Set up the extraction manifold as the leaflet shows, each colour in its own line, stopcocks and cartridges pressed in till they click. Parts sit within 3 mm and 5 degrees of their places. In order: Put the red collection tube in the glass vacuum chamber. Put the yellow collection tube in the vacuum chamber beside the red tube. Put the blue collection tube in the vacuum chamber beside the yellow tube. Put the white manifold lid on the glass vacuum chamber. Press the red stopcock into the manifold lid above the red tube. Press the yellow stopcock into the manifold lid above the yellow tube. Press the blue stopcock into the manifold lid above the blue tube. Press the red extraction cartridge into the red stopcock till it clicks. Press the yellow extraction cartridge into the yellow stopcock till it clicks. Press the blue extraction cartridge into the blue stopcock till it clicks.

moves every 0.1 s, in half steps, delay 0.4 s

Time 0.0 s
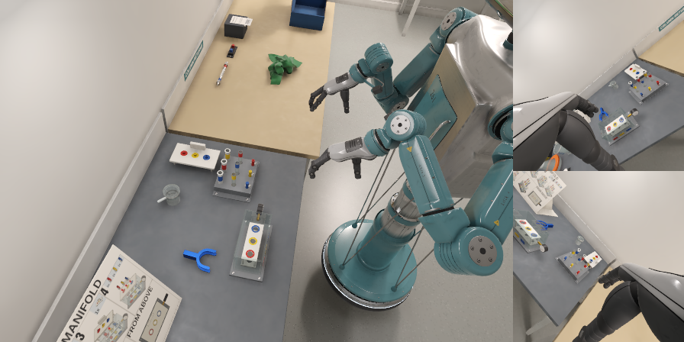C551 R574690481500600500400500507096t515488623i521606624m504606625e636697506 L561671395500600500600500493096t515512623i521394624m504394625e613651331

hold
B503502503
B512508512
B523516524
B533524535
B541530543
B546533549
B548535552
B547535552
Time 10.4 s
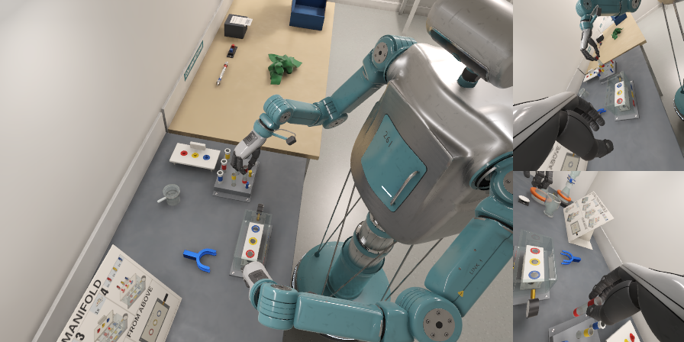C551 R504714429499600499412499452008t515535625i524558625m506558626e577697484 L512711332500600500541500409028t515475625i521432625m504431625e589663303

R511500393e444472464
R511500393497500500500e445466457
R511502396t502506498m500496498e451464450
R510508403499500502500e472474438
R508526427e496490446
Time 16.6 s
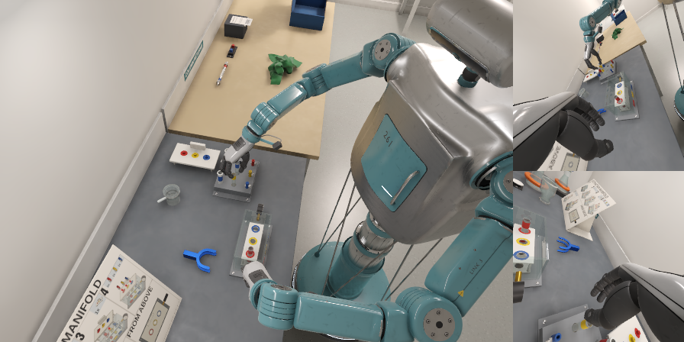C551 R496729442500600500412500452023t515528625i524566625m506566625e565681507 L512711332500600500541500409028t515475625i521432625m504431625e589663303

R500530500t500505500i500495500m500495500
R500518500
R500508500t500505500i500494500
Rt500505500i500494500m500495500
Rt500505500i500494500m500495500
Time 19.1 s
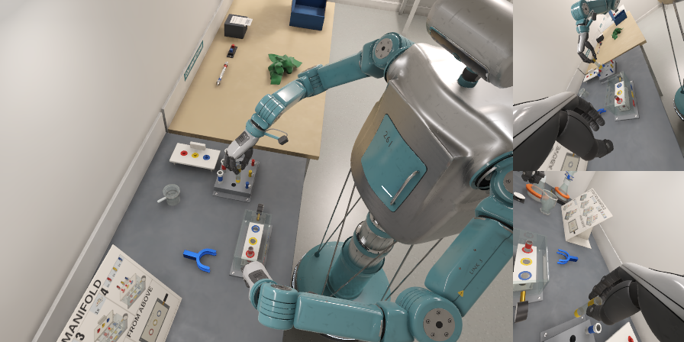C551 R499714430500600500412500452008t515535625i524557626m506558625e561679503 L512711332500600500541500409028t515475625i521432625m504431625e589663303

R530502399499500502500e490512417
R527504402e496510417
R524518418e504508432
R517538444
R509550471
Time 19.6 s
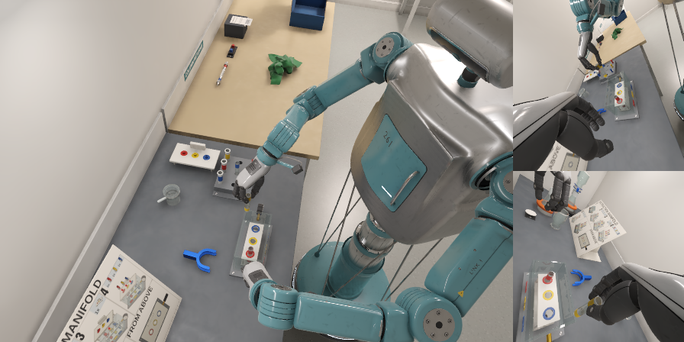C551 R508715399499600499412498452008t515535625i524557626m506558625e556687477 L512711332500600500541500409028t515475625i521432625m504431625e589663303

R504548490
R501534498
hold
hold
R500500500
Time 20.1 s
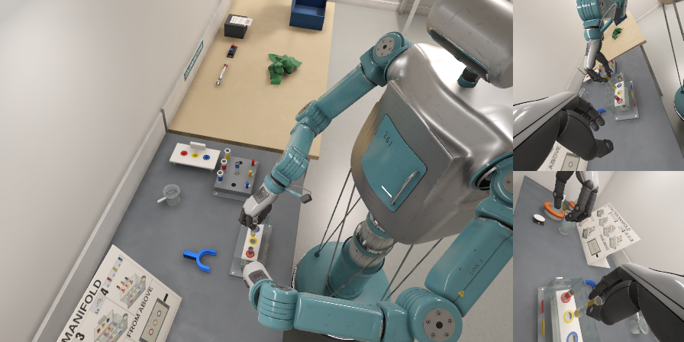C551 R512724386499600499412498452008t515535625i524557626m506558625e559689466 L512711332500600500541500409028t515475625i521432625m504431625e589663303

hold
R500502500498500499500
R498506499495500496500
R497512500495500496500
R500514500
R500518500
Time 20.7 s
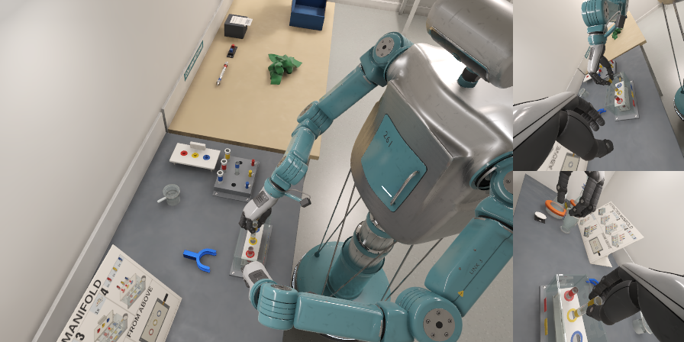C551 R512726386499600498412498452008t515535625i524557626m506558625e560690467 L512711332500600500541500409028t515475625i521432625m504431625e589663303

R500522500
R500530500
R501538498
R502540501
R500534500
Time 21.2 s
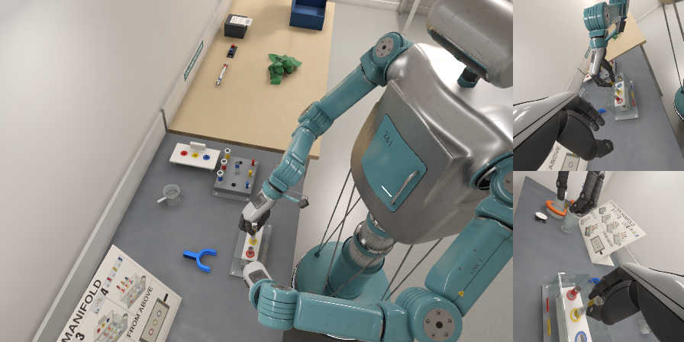C551 R512730386501600496412499452008t515535625i524557626m506558625e560691467 L512711332500600500541500409028t515475625i521432625m504431625e589663303

R500528500
R500526500
R500518500
hold
hold
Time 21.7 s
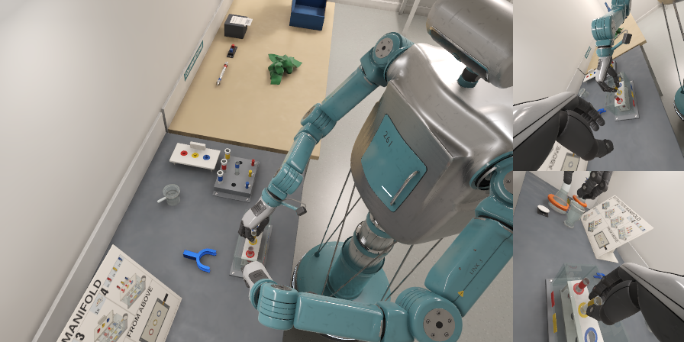C551 R512740386501600496412499452008t515535625i524557626m506558625e563692467 L512711332500600500541500409028t515475625i521432625m504431625e589663303

Rt501506498i499497499m500499500
Rt500502500i500499500
Rt500499500i500501500m500501500
Rt500498500i500501500m500501500
Rt500498500i500502500m500502500
Rt500498500i500503500m500503500
R499500502t500495500i500507500m500507500
Rm500510500
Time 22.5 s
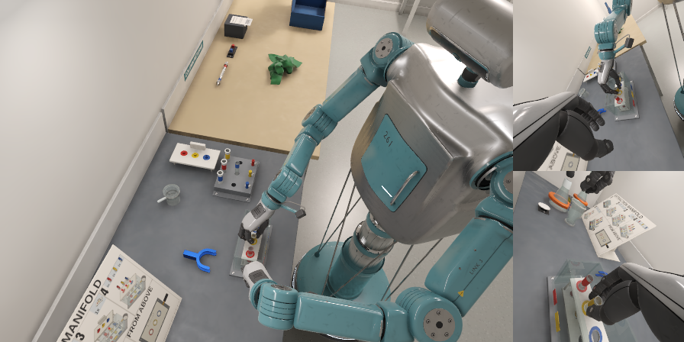C551 R512742386501600496412499452009t515534625i524558626m506558625e564693466 L512711332500600500541500409028t515475625i521432625m504431625e589663303

Rm500511501
Rm500511501
Rm500510502
Rm500509502
Rm500509502
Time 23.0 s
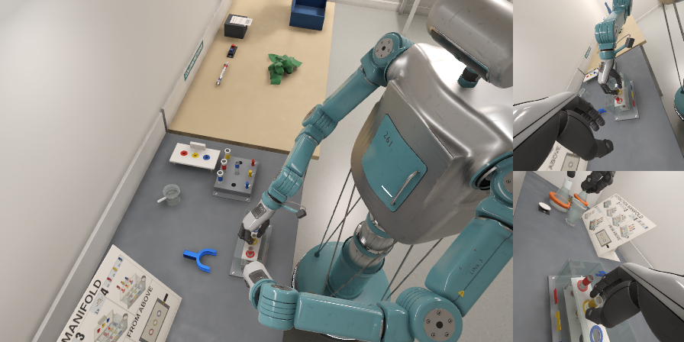C551 R513742386501600496412499452019t515529625i524564626m506561624e564693466 L512711332500600500541500409028t515475625i521432625m504431625e589663303

hold
R492498501
R492492501i500500499m500508502
R490482502m500508502
R492468503
R491458511e482490511
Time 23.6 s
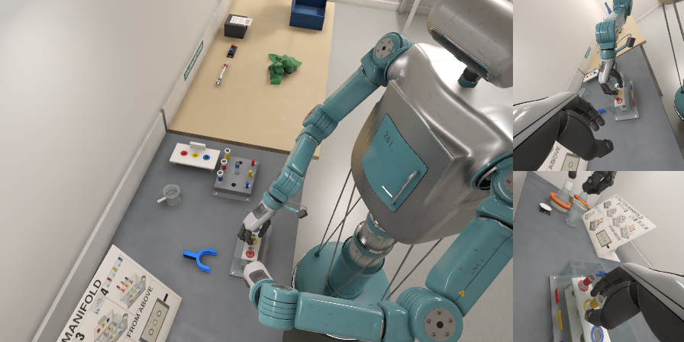C551 R513742386500600496413498452023t515528625i524566626m507566624e564693467 L512711332500600500541500409028t515475625i521432625m504431625e589663303

R490452536m499502501e481488534
R487452563501500498500m500495500
R482468588m500492499
R480486602503500500500
R479496606m500496499
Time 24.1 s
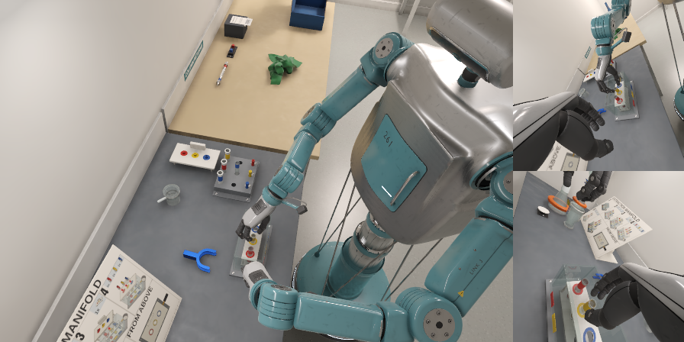C551 R512736387500600496412498452027t515528625i524566625m507574626e562692468 L512711332500600500541500409028t515475625i521432625m504431625e589663303

R479498606
R479498606
R477498605503500500500e511462584
R477498605e511456581
R479498606
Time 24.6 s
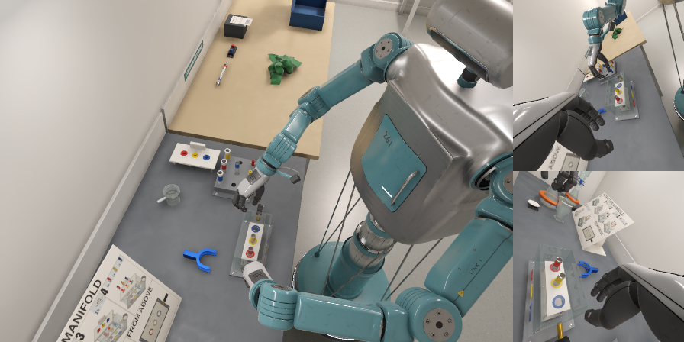C551 R507729410500600497412499452024t515528625i524566625m507567626e562688488 L512711332500600500541500409028t515475625i521432625m504431625e589663303

R479498606502500501500
R479498604
R482512591
R485528572
R491544540503500500500
